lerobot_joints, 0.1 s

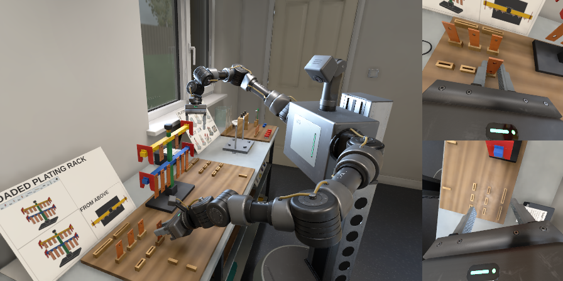R joints 130 44 -125 86 -68 44 50, 561 -338 250, 3 38 -92, 100 -8 0, 76. L joints 85 43 -101 89 -21 -15 97, 733 220 73, 71 -41 -57, -50 -86 0, 24. Torso joints 623. Base. Camera 671 915 654, -14 -92 -36, -99 15 1
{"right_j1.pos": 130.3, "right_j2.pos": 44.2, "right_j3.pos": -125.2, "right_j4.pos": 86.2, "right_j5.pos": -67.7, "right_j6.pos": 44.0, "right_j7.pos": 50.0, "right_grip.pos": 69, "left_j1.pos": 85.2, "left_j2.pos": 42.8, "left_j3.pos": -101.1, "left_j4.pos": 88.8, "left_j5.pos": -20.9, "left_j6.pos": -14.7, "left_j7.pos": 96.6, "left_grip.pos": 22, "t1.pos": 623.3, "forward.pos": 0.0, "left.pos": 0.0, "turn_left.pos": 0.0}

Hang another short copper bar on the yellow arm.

{"right_j1.pos": 130.4, "right_j2.pos": 44.2, "right_j3.pos": -125.2, "right_j4.pos": 86.1, "right_j5.pos": -67.8, "right_j6.pos": 44.1, "right_j7.pos": 49.9, "right_grip.pos": 69, "left_j1.pos": 91.6, "left_j2.pos": 41.1, "left_j3.pos": -101.3, "left_j4.pos": 93.8, "left_j5.pos": -28.5, "left_j6.pos": -17.5, "left_j7.pos": 104.2, "left_grip.pos": 0, "t1.pos": 622.9, "forward.pos": 0.1, "left.pos": 0.0, "turn_left.pos": 0.0}
